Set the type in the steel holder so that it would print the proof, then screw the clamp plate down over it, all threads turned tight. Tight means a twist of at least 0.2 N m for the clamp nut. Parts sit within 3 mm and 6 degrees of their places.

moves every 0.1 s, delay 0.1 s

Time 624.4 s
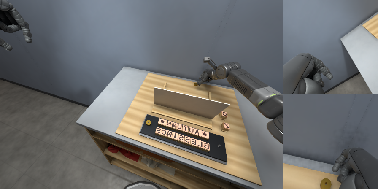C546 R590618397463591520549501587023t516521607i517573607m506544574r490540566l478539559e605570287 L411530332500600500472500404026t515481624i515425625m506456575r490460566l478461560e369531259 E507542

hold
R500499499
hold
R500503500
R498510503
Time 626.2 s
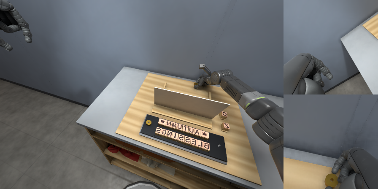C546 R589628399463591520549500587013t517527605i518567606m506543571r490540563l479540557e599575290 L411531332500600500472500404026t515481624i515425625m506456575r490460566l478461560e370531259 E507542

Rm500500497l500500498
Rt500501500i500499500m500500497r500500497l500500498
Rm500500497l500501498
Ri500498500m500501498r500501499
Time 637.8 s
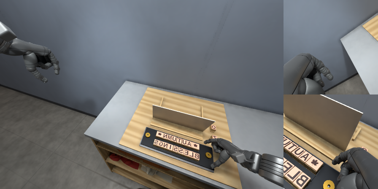C543 R578640302463593503507500600059t515497625i515598625m506544574r490540566l479539559e638558223 L418557337499600500474500403019t515477624i516430625m507456574r490460566l479461559e367543258 E507542

R499498502501475485500t500510500i500489500 L557500495501491502500t500501501i500498501r500500501l500500501
R500499501503473484500t500510500i500488500 L559499494501491502500m500500501e520461528
R500499500504474484500t500512500i500488500 L559499493500491502500e527456531
R499499499505476485500i500488500 L559500493500491502500e535453533
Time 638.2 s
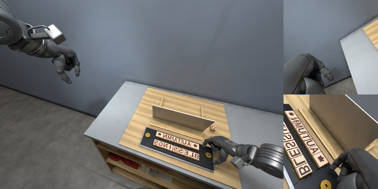C543 R579640302484599496472500596037t515511625i515582625m506544574r490540566l479539559e638560226 L440558335496600501486500401019t515477625i516429626m507456574r490460566l479461560e372531268 E507542

R499500499504481489500t500509500i500495500 L559501493500491502500t500501500l500500499e543456534
R500499500504487493500t500498500i500498500 L559501493500491501500e550458533
R500499500502493496500t500502499i500494499 L559505493500490501500e556462532
Rt500501500i500497500 L557511493500490501500e561468531
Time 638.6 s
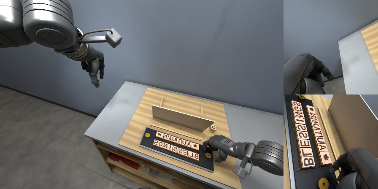C543 R579641302499600500450500587027t515517625i515574625m506544574r490540566l479539559e638560227 L465559332492600500499500400020t515478625i516428626m507456575r490460567l479461559e389513282 E507542

Rt500503500 L553520494500491502500e562477530
Rt500507499i500495499m500500499r500500499l500500499 L550528495500491502500e563485528
Rt500501500i500499500m500500501r500500501l500499500 L545537495500491502500e563494527
Rt500501500i500501500m500500501 L538543495500491501500e559503525
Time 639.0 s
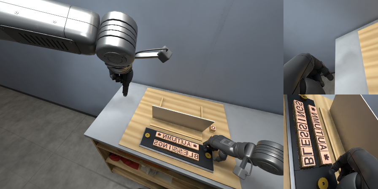C543 R579641302500600500449500586019t515523624i515569625m506544573r490540565l479539559e637560227 L486568330489599499513500401020t515478625i516428626m507456575r490460567l479461559e414502295 E507542

L531547496499491501500e554511524
L526550497499491501500e551517522
L521553498500491502500
L517554498500491502500
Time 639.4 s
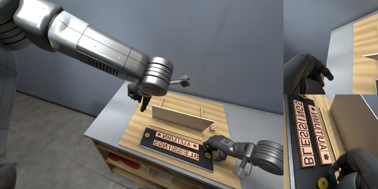C543 R578641302500600500449500586020t515522624i515571625m507544574r490540566l478539559e637560227 L499589328487599496526500403020t515478625i516428626m507456575r490460567l479461559e437506305 E507542

L513556498499491502500e535543523
L510557499499492502500e529550522
L507558499500492502500e524557520
L506557499500491501500e523553514
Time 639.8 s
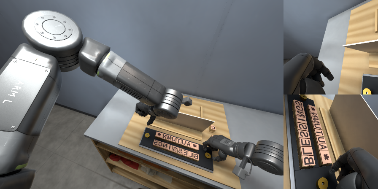C543 R578641302500600500449500586020t515522624i515571625m507544575r490540566l478539559e637560227 L505615328483598493539500408020t515478625i516428626m507456575r490460567l479461559e455528316 E507542

L504556499499491501500e517556511
L502551500499492501500e510560508
Re500500499 L500542499500494501500e503554505
L499530499500496501500e504536501
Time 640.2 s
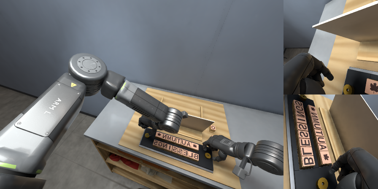C543 R578641302500600500449500586020t515522624i515571625m507544575r490540566l478539559e637560227 L507635327482598490549499413020t515478625i516428626m507456575r490460567l479461559e459546319 E507542

L499515499
L499504499500499500500
hold
hold
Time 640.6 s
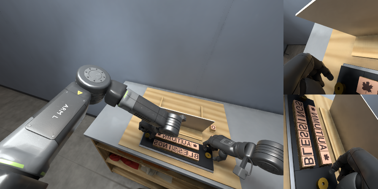C543 R578640302500600500449500586020t515522624i515571625m507544575r490540566l478539559e637560227 L507640327482598489551500414020t515478625i516428626m507456575r490460567l479461559e460555319 E507542

hold
hold
hold
R498499498 L498498499
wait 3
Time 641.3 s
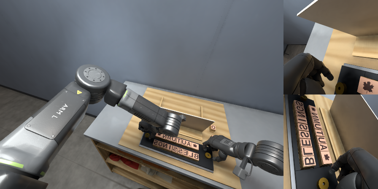C543 R578640302500600500449500586020t515522624i515571625m507544575r490540566l478539559e637560227 L507640327482598489551500414020t515478625i516428626m507456575r490460567l479461559e460554319 E507542

R499503499500502500500t500501500 L499504499500502500500t500499500i499501500
R499508499500503500500t500502500i500499500 L500509499500503500500t500498500i499502500
R499510499t500504499i500497499m500500499r500500499l501501500 L500510499500503500500
R499509500t500502500i500499500m499500500 L500508500t500497500i500505500e499510500
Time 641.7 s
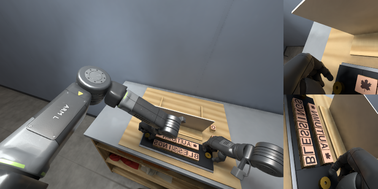C543 R578643302500600500452500588019t515523624i515570625m507544574r490540566l478539559e637561227 L507642327482598490549500413019t515477625i515429626m507456575r490460567l479461559e460555319 E507542

R499506500501499500500t500504500i500497500 L499506500500498500500t500497500i500504499e498510500
Lt500494499i501508498m500500499r500500499
R499500499500505500500t500504500i500497500 L499500499501505500500t500498500i500503500
R499500499499515500500i500497500 L499500498500516500500t500498500i500502500
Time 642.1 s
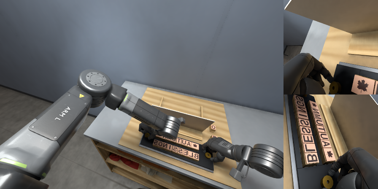C543 R578645302500600500452499588013t515527624i515568625m506544574r490540566l479539559e637562228 L507644327482598489549500413012t515472624i515435625m507456574r490460566l479461559e460558319 E507542

R498499498499527500500t500501500i500499500m501500500 L499500498500528500500t500495499i501506499m500500499r500500499l500500499e481502503
R498499499500536499500t500504499i500495499m501500499r500500499l500500499 L499499498500536499500t501490497i502511497m500500497r500500497l501500497e469514503
R498499500501542499500t501509498i501491498m500500497r500500497l500500497 L499500497500541499500t500492497i501509497e460519502
R499499501501549500500t501509497i501490497 L499499498500548499500t500492498i501510497m500500497r500500497l501499497e455509501
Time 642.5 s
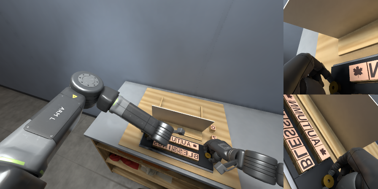C543 R578646301500600499490501600010t515530624i515566625m507544574r490540565l479539559e636564230 L507645327479598498509500400010t516471624i515435625m507456572r490460564l479461557e452561320 E507542

R500498500501554500500t502510498i501490498m500500497r500500497l500500497 L500499498500553500500m500500497r500500497
R500498500500558500500m500500497r500500497 L499499497500557500500t500489498i502511497m500500497r500500497l500499498
R500498500500558499500t502511497m500500497l500501498 L498499497500558499500m500500497r500500497l500500498e459471497
R499499500499557499500t502510498i501492498m500500497r499500497l500501498 L497499498499557499500m500500497r500500497l500500498e464473495
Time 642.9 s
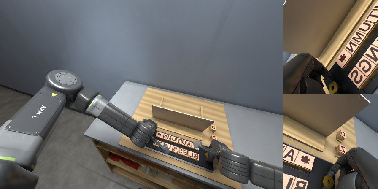C543 R578645302499600501562500579009t515530624i516564625m506544569r491540561l479540555e633577243 L507645327483598513438499421010t515471624i515436625m507456568r490460560l479460554e435559320 E507542

R499499499499555500500t502509498i501494498m500500497l500501498e472526543 L497499498500555500500t501490498i501510498m500500497l500499498e471477494
R499499499499547500500t502507498i500495498m500500497r500501497l500501498e480497546 L498499498500547499500t501492498i501509498m500500497r500499498l500499498e482481495
R500499499499540499500i500495498m500500497l500501498e487477547 L498499499499539499500t501493498i501507498e496480499
R500498499499532499500t501505499i500496499e490475537 L499499499499530500500t500496499i501505499m500499499e506480500
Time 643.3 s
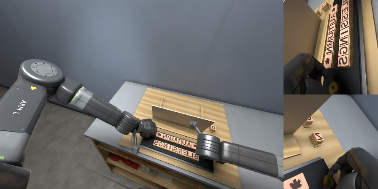C543 R579646301500600501599500512010t515530624i515565625m506544565r490541558l478541552e622584265 L507645326497598521401499489010t516471624i515436625m507456564r491459557l478459552e424548317 E507542

R500498499499503499500t500502500i500499500m500500501r500500501l500500501 L500499499500502500500t500499500i500502500m500500501
R500498499499473500500t500501500i500501500r499499501e510482495 L501499499500473500500t499500500i500499500r500501501l500500501e482537498
R500499499500453500500t501500500i501502500m500500502 L501500499500453499500t499500500i500498500e487550497
R500499499500446500500t500499499i501502500 L502499501501445499500t500501500i500498500
